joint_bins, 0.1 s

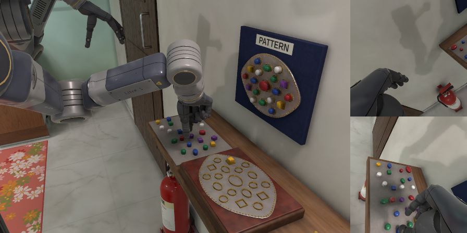R joints -59 56 76 104 -22 -105 -76, 465 -70 69, -4 -2 -100, 61 79 -4, 9, tips 15 30 124, 15 64 125, 7 43 74, -10 41 66, -21 39 60. L joints -89 -66 137 129 80 -107 21, 333 341 232, 0 0 -100, -100 0 0, 96, tips 15 12 123, 21 -106 124, 4 -106 125, -13 -107 122, -28 -104 102. Torso joints 569. Base. Camera 227 -611 424, 31 83 -47, 93 -37 -4

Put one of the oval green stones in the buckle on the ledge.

127 129 127 125 129 124 119 23 128 128 128 128 128 128 128 128 128 128 128 128 128 128 128 128 127 129 128 129 128 128 255 128 128 128 128 128 128 128 128 128 128 128 128 128 128 128 127 128 128 128
